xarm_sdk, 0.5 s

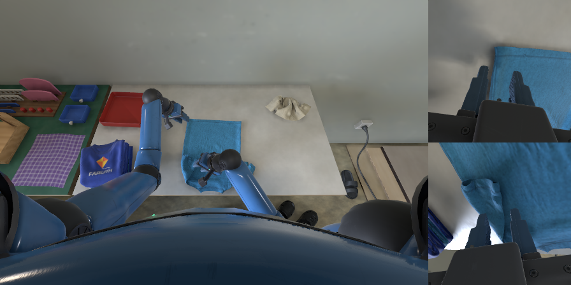R 359 64 62, 21 51 -83, -31 -77 -55, 29. L 611 156 53, 18 -40 -90, -8 -92 39, 31. Base. Camera 94 0 785, 47 0 -88, 1 -100 0
right.set_servo_cartesian([359.2, 63.5, 61.6, -146.4, -0.1, -22.1])
right.set_gripper_position(267)
left.set_servo_cartesian([611.5, 156.4, 52.6, 156.5, -11.4, -0.3])
left.set_gripper_position(281)
base.move(0.0, 0.0, 0.0)

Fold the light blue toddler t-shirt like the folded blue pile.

right.set_servo_cartesian([345.2, 86.0, 40.4, -155.0, -0.4, -22.1])
right.set_gripper_position(294)
left.set_servo_cartesian([617.2, 149.8, 30.2, 169.0, -7.5, -0.3])
left.set_gripper_position(254)
